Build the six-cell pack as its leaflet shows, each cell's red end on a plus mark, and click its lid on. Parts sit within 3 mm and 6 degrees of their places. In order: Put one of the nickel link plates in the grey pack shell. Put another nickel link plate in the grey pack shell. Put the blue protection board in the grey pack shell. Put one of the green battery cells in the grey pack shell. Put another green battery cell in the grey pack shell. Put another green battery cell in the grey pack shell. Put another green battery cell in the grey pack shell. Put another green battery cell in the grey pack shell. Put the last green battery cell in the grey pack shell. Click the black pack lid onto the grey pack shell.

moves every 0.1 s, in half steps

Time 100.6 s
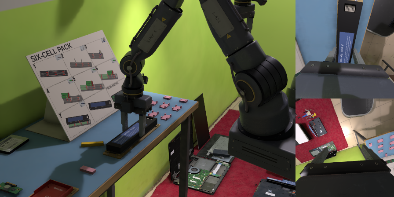C522 R590605662500600500430500428110e658522631 L489658564500600500589500454050e533535557

hold
hold
L503512499
L503516499
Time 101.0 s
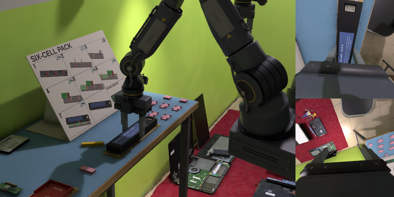C522 R590605662500600500430500428110e658522631 L489658564500600500589500454050e532535557

L503520499
L503524499
L503524499
L503526499
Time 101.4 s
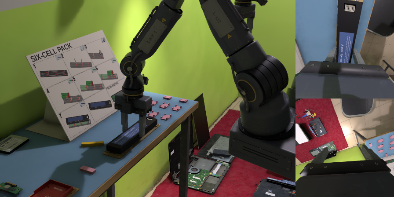C522 R591605662500600500430500428110e658522631 L489659564499600500589500454051e532535557

hold
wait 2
L503518499
L503512499
L503506499
